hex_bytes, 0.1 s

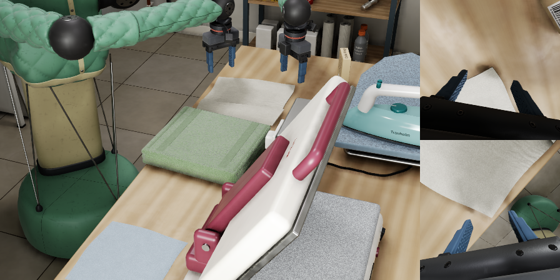R 16 905 1787, 0 100 0, -87 0 -49, 68. L 242 905 1725, -1 100 0, 49 0 -87, 83. Camera 957, -1 56 83, 100 2 0

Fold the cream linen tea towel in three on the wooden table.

8057FE8648008008006187EE80E86180C81A81C3C6
